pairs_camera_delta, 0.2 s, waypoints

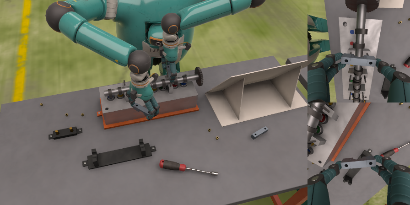R -42 26 999, 1 63 78, 79 47 -39, 70, tips 0 -47 146, 12 44 147, -12 37 147. L 65 -127 1121, 2 62 78, 23 76 -61, 71, tips 0 46 146, 12 -45 147, -12 -39 147. Base. Camera 991, -1 -62 -78

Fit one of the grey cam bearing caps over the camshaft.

R: position x=+0 y=+0 z=+0 grip=-15 thumb thumb_x=+0 thumb_y=+7 thumb_z=+0 index index_x=+0 index_y=-10 index_z=+0 middle middle_x=+0 middle_y=+1 middle_z=+0 | L: position x=+0 y=+1 z=+2 rotation rx=+0.0 ry=-0.1 rz=-0.1 grip=-16 thumb thumb_x=+0 thumb_y=-9 thumb_z=-1 index index_x=+0 index_y=+13 index_z=-1 middle middle_x=+0 middle_y=+4 middle_z=+0 | base forward=+0 left=+0 turn_left=+0.0
